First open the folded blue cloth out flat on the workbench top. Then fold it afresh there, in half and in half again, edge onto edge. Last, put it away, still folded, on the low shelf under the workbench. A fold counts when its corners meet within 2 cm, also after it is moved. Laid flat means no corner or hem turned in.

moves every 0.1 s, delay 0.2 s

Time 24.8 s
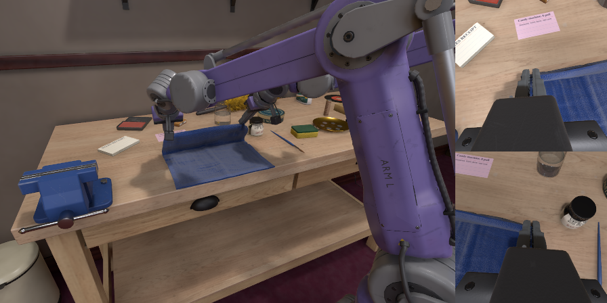C529 R516585458463571560586502551003e623502374 L455585433481571568596498529004e544505332

R515514468508497504500 L514514469509503503500
R512517473506498503500 L511517475507502502500
R511519477504499502500 L510519479504502501500
R510520480503499502500 L509520481503502501500
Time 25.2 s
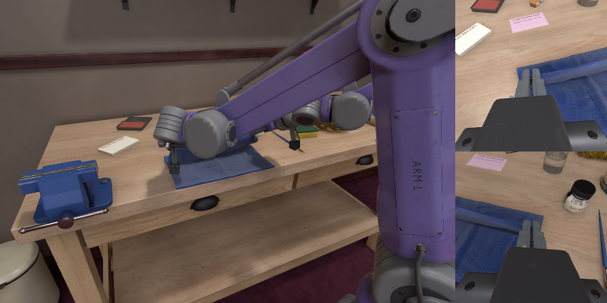C529 R524589441453556568582501557003e632499368 L462589417481556580597500523004e550501325

R509519483502499501500 L508519482502501501500
R507515486501499500500 L506515486502501501500
R505511490501500500500 L504511491
L502506496
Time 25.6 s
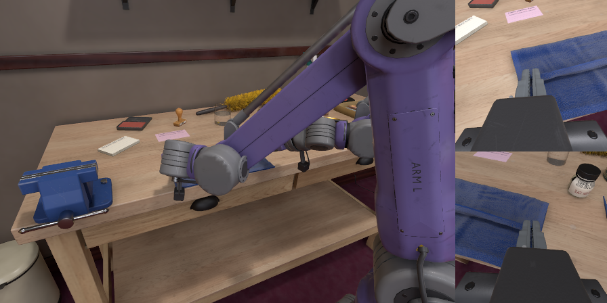C529 R528597432450551570581500558003e629499368 L466597408482551584598500521004e548502325

hold
R500500500
hold
L500500499
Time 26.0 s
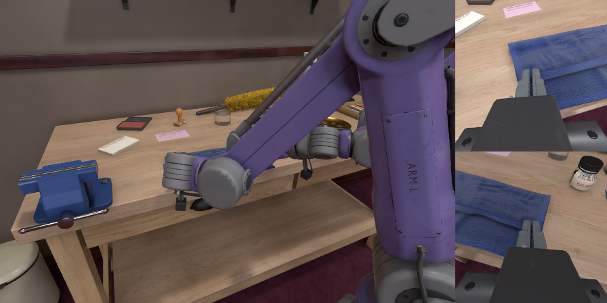C529 R529600430450550570581500558003e627500368 L468600405482550585598500520004e546503325

R501501498 L501501496
R502501495 L503501493
R503500493 L504500490
R504500493 L505500488
R504501493 L505500489
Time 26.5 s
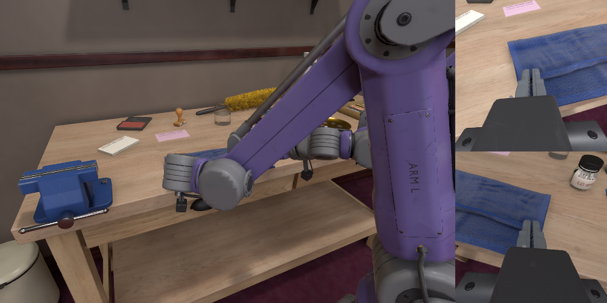C529 R530600428450550570581500558003e627500368 L468600404482550585598500520004e547502325

R503501494500499500533 L504500492500500500531
R502500496 L502500495
L500500497
R500499499 L500500499
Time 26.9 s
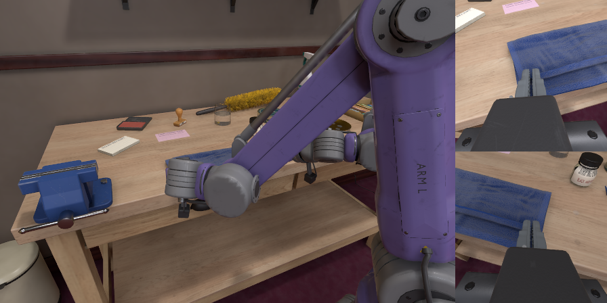C529 R531601425449550570581500558005e628500368 L470600399482550585598500520006e548502323

R500499499 L501499499
R501498499 L501498499
R501496498 L501496499
R500493498 L501493499
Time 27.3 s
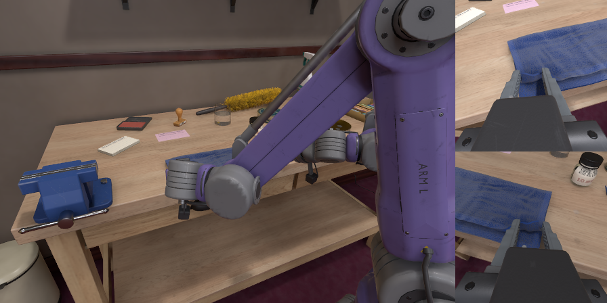C529 R531600425449550570581500559036e629499367 L470600398482550585598500521035e549501323

R500489499499501500500 L500489499499500499503
R501483498495503497500 L499487501491498497500
R502480496489504494500 L498488503482496494500
R503481494485505492500 L498491505475494492500
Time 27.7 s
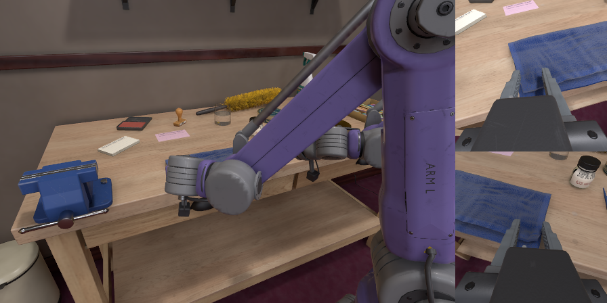C529 R532597424450551570581500558036e633499366 L471597398482551584598500521035e552500322

R503483494484507490500 L497494505472493491500
R502485494484507490500 L495496505472494491500
R502485494483506490500 L495496505472494491500
R503486494484506491500 L496496504473493491500
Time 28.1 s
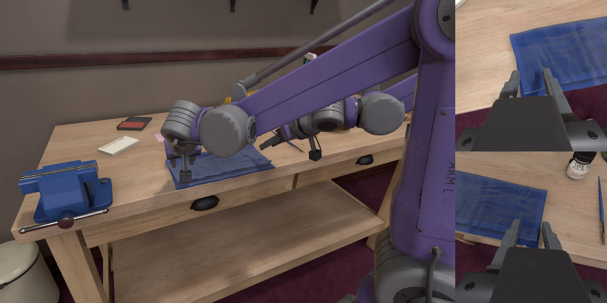C529 R533589422462569561586501551036e643497363 L470593400484578560596498529038e560498319

R503487495486506492500 L496496504475494492500
R502490496490504494500 L497497503482496495500
R500494497493502496500 L498499501489497497500
R501497498
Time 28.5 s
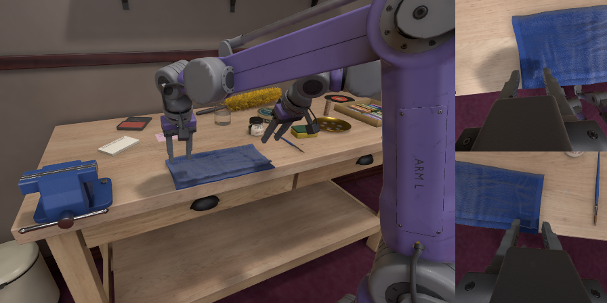C529 R534582419478586545590501543036e643497363 L468591402492597523592499538038e552501326

hold
R500500500 L500500500500500500500
hold
hold
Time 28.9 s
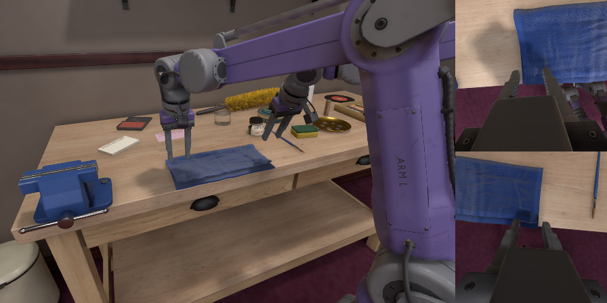C529 R534581418482590540591500541036e641497364 L468591402494599513591500541038e549503330

hold
R499506502498501499491 L501503499501500500488
R498514505496501498500 L503507497502500501500
R496526508493500497500 L504512494503500502500
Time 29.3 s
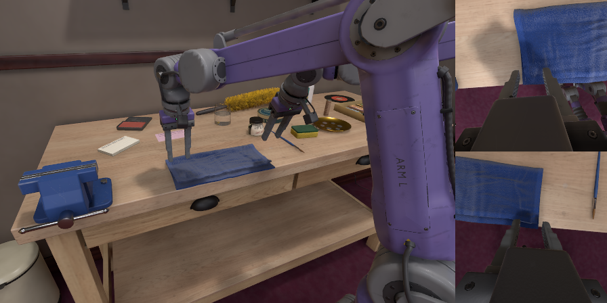C529 R534581418482590540591500541036e641497364 L467591402494599513591500541038e549503330

R495534510490500496500 L506516492505500502500
R495537511490500495500 L506519492505500502500
R495535509491500496500 L505519493504500502500
R497527505494500498500 L503517496
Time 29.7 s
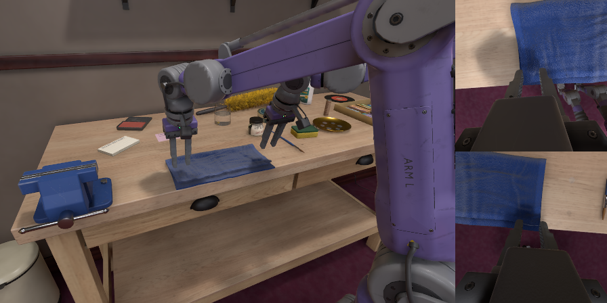C529 R533591422486594531592500540027e632499367 L469595400492598518591500541026e551502327

R499518502 L502515499501500500500
R500513500 L501513500
R500510500 L500511500
R500506500
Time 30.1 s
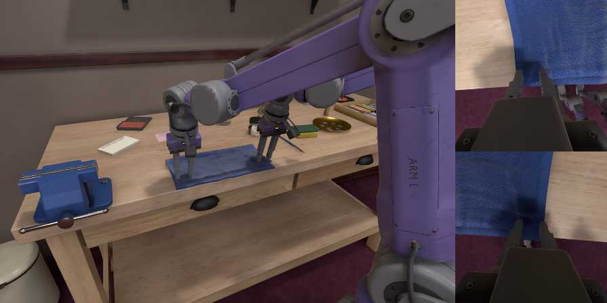C529 R531603424490597522592500540027e624501372 L471603398490597522591500541026e552501327

L500502500
hold
R500501500500500500490 L500501500500500500490
R499501501500500500490 L499500501500500500490
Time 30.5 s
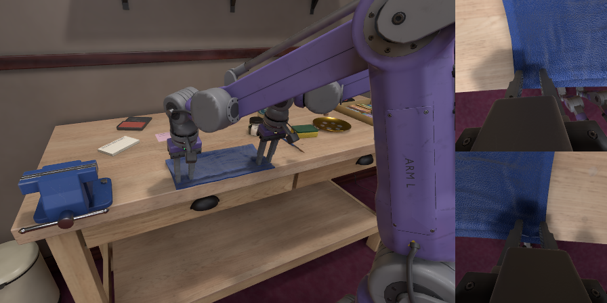C529 R531606424490597522592500540027e622502372 L471606398490597522591500541026e551502327

R499500501500500500490 L499500501500500500490
L500501500500500500503
L500501500
R500501500500500499495 L500500500500500500491
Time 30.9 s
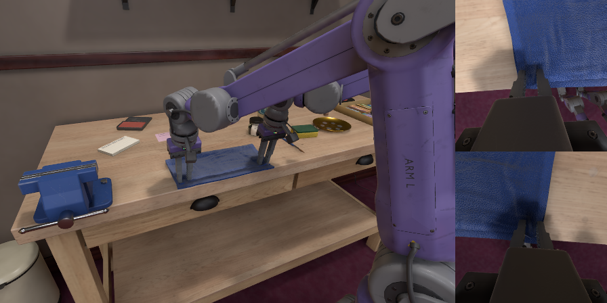C529 R531606424490597522592500540016e622502372 L471606398490597522591500541016e551502327

R500501501 L500500501500500500491
R500501501500500500500 L499501501500500500491
hold
L500501500500500500503
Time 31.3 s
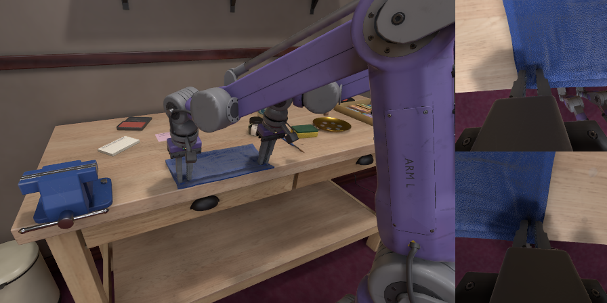C529 R531606424491597522592500540011e622502372 L471606398490597522591500541010e551502327

hold
R500500500500500500495 L500500500500500500493
R500500500500500500495 L500500501500500500493
R500501501500500500495 L500501501500500500493
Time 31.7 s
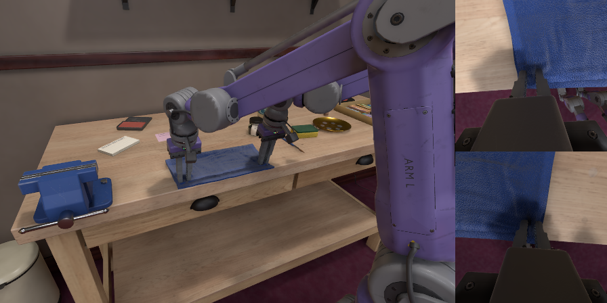C529 R531606424490597522592500540011e622502372 L471606398490597522591500541013e551502328

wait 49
L499500500
R499500501
R499498501 L499498501
R499493502 L499493502
